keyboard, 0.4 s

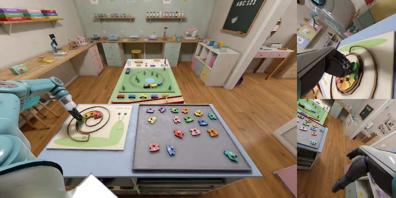R 521 178 -139, 0 100 0, 49 0 87, 96, tips 15 -12 123, 21 106 124, 4 106 125. L -424 475 385, 18 98 -3, -77 16 62, 4, tips 14 -38 125, 23 -55 125, 6 -57 126. Base. Head 29 41. Camera 529, 0 65 76, 100 0 0

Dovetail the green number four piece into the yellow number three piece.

L> f6 w2 e2 x3
